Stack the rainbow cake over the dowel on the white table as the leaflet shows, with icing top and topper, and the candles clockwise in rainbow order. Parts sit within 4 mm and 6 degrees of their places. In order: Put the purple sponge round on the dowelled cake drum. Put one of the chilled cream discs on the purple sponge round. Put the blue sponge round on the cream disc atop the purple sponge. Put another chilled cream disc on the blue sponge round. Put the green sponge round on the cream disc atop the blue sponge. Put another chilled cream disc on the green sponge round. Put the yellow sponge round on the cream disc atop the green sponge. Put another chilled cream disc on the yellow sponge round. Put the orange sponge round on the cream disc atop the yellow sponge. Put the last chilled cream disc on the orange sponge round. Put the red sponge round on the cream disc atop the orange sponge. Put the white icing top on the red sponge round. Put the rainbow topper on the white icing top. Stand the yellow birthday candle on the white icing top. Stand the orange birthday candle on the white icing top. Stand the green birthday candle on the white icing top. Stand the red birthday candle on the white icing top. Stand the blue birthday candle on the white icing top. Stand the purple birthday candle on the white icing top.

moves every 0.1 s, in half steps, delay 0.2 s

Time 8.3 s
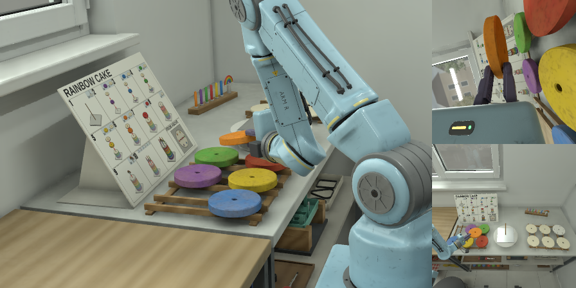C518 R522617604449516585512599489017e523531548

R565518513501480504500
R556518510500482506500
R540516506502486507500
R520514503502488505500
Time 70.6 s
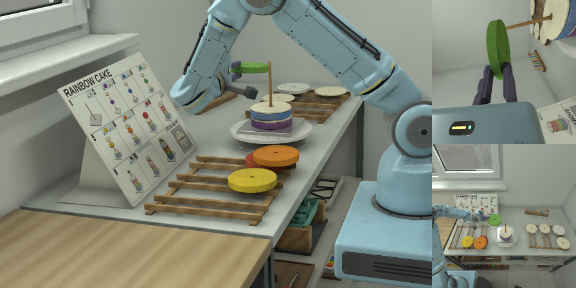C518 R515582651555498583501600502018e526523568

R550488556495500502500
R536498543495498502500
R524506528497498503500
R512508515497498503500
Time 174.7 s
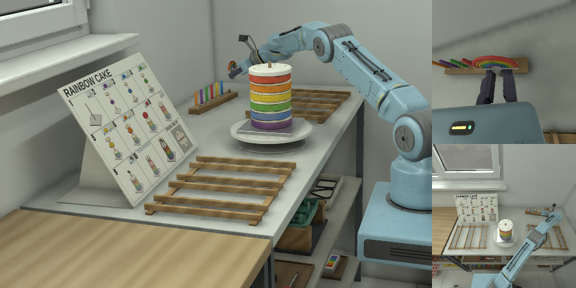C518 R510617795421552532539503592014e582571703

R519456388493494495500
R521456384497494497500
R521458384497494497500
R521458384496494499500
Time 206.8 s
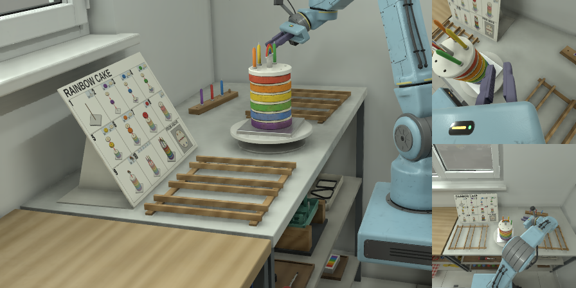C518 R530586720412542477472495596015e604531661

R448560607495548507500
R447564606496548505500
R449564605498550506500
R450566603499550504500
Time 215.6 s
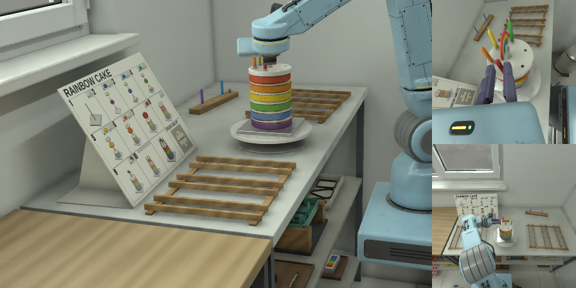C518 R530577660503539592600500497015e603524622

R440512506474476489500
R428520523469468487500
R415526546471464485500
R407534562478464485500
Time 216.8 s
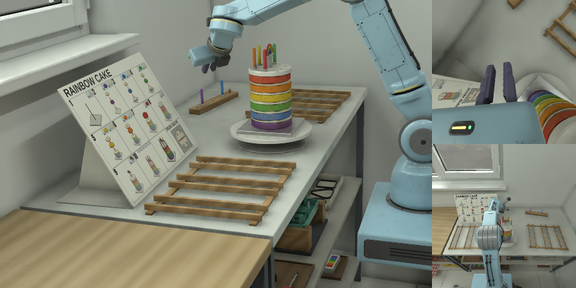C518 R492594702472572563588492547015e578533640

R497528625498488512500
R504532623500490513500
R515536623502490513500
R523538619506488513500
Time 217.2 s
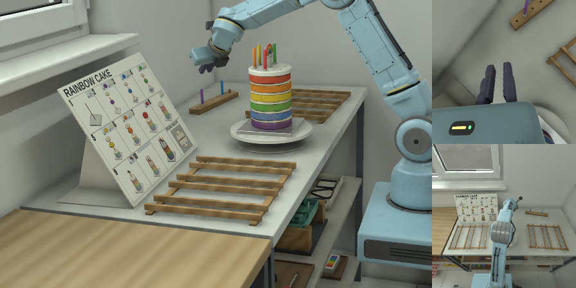C518 R490602732460571558583501555015e575539656

R532540616510488514500
R537542614512488513500
R541540611515490512500
R544540612517492512500
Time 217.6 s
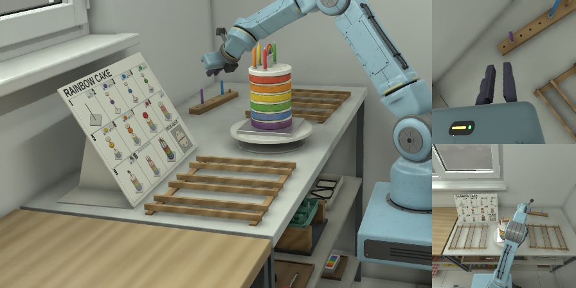C518 R496609754450564559579504562015e578546673

R545540604519494513500
R547538598519496513500
R538532584519498511500
R528524570517500511500e485538531
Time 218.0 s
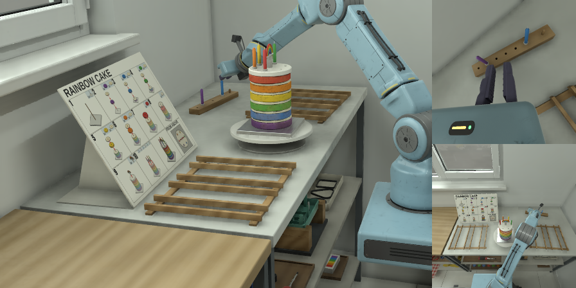C518 R506618777442550564575503566015e580554686

R511516546516500510500
R506514536514500507500
R498506516
R500502506
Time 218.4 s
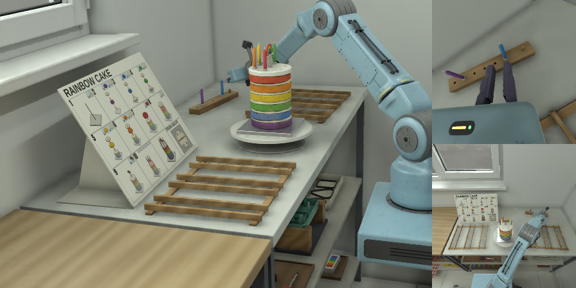C518 R510623789439538570575499566015e576562691

hold
hold
R488510509
R478518520499500502500
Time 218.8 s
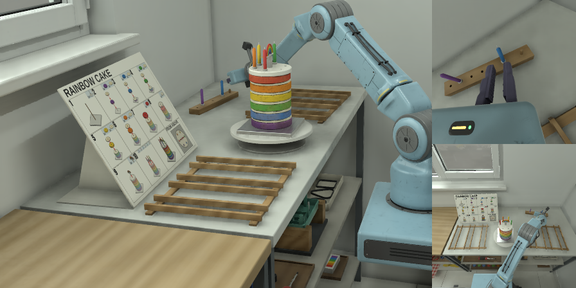C518 R510622789439538570575499566015e575562692

R473522528
R474516531
R475516527
R479512522
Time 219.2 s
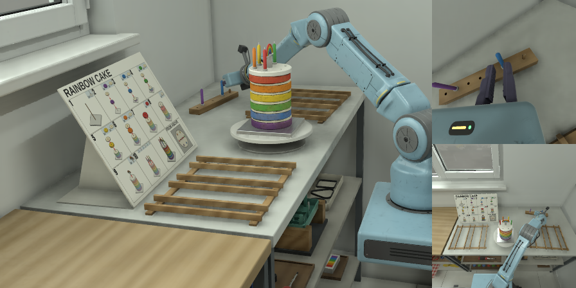C518 R503627796439537570575500566015e573570697

R486506514
R489504507
hold
hold
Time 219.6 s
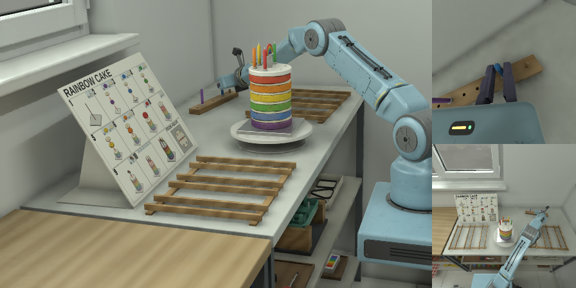C518 R501628798439537570575500566015e572576700

R500500500500500500493
hold
hold
R502500501500500500497
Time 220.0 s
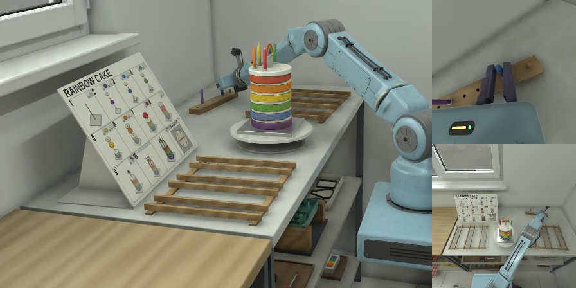C518 R500628798439537569575500566008e572576700

hold
hold
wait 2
R500492500
R500484500
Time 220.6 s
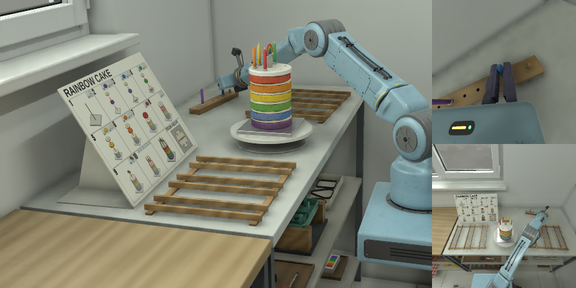C518 R500628798439538569575500566007e572576700

R500474500
R499470496
R509462480503496499500
R521456461501492498500
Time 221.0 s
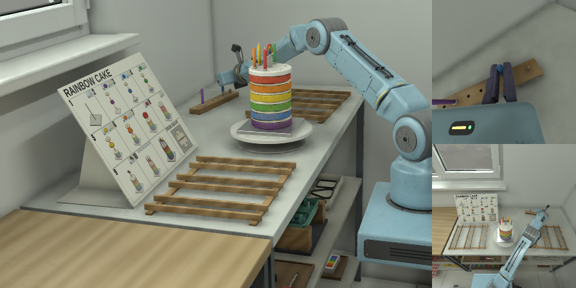C518 R501623797438537569575500567007e574573700

R534448442500488500500e553426472
R543446424500484500500e565416462
R548446409500482500500e567414450
R551446400500482500500e569416440
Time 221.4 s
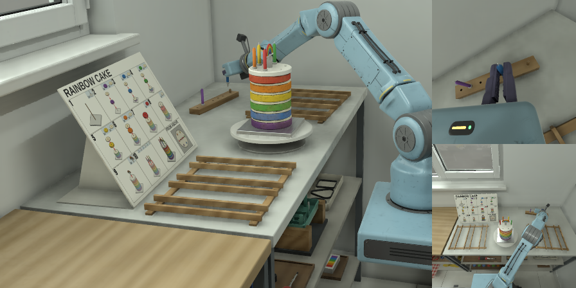C518 R507613786433537565569499572007e584558693

R551448400501484498500e566424435
R551448395501484498500
R545448395500482500500
R543450394502482501500
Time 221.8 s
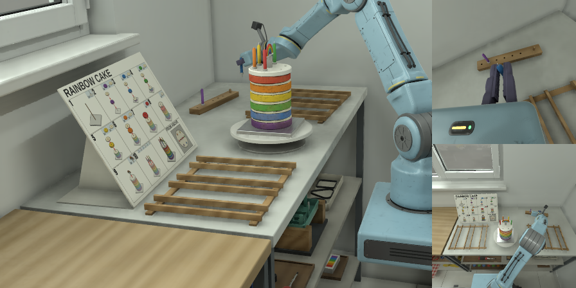C518 R520599761425537555559498581007e598541678

R541450392504484501500
R539448387504482501500
R540452389502482501500
R540454389502482501500
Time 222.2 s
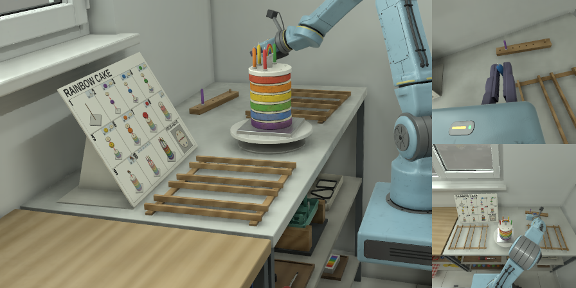C518 R529588737418534546548497588007e609529658

R540456389503484499500
R539458387503484499500
R538462388503484499500
R537466388500482500500
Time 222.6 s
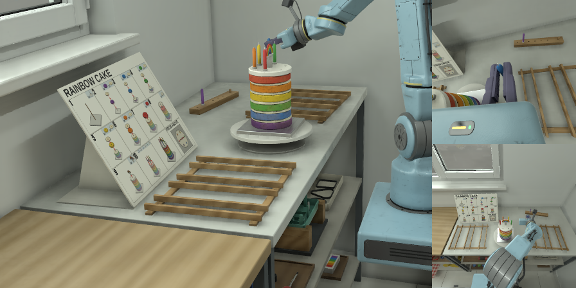C518 R538578712413533536537495593007e615523633

R530474388498482499500
R522482393497484497500e515510399
R510492403495484496500e512510419
R498502416493484495500e512510445
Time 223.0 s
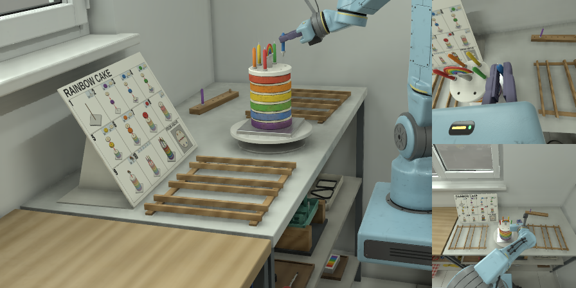C518 R544573689410534525525495597007e620524609

R490510441492486497500e508506473
R487512459494488498500
R490508479496492499500
hold
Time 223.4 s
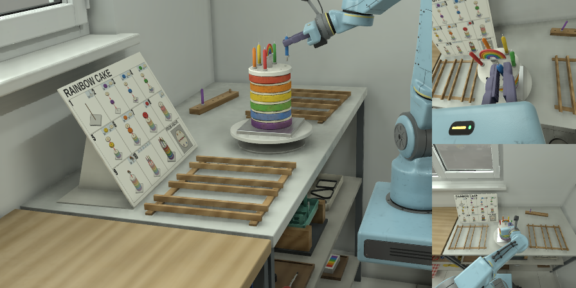C518 R542575677408537515516499599007e622525601

hold
R500500500
hold
R499502504
R498504506
R499508504
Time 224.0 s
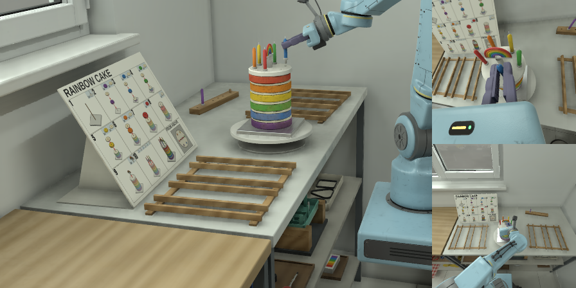C518 R541575677408537514515500599007e622525602

R500514500
R500516500
R500514500
R500510500
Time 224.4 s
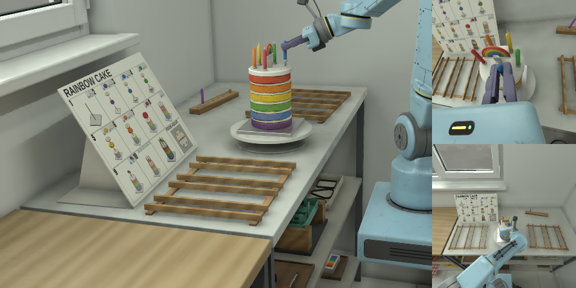C518 R541577677408537514515500599007e621525604

R500506500498500499507
hold
hold
hold
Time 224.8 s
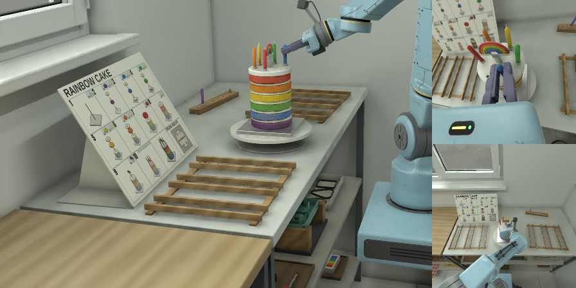C518 R541579677408537514515500599015e621524605

hold
hold
R509498503
R520494503
R528488499
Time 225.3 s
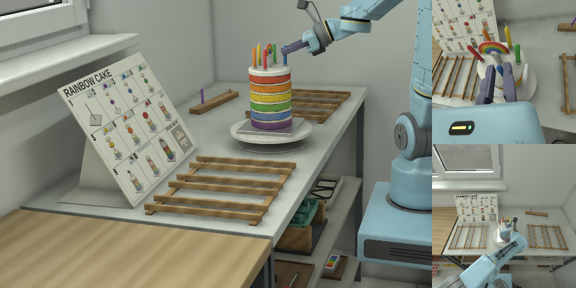C518 R542579678408538514515500599015e621524604

R534486500501500498500
R531490513499492497500
R521498529496486494500
R509508552495484492500
